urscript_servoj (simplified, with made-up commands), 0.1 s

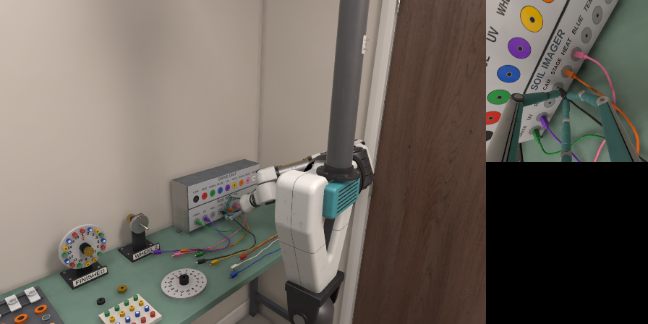R joints 68 74 -89 112 -160 45 78, 624 -377 53, 80 -7 -59, -59 6 -80, 12, tips 0 -22 199, 7 2 201, -7 2 201. Torso joints 400. Base. Camera -272 614 716, 61 -74 -29, -77 -64 2
servoj([1.1807, 1.2924, -1.5605, 1.9615, -2.8001, 0.7789, 1.3543])
rq_move(238)
set_thumb([0.000, -0.022, 0.199])
set_index([0.007, 0.002, 0.201])
set_middle([-0.007, 0.002, 0.201])
set_torso([0.400])
set_base([0.000, 0.000, 0.0000])

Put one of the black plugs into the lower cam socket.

servoj([1.1836, 1.2813, -1.5578, 1.9447, -2.7933, 0.7761, 1.3468])
rq_move(222)
set_index([-0.015, 0.000, 0.192])
set_middle([0.016, -0.001, 0.192])
set_base([0.000, 0.000, -0.0001])
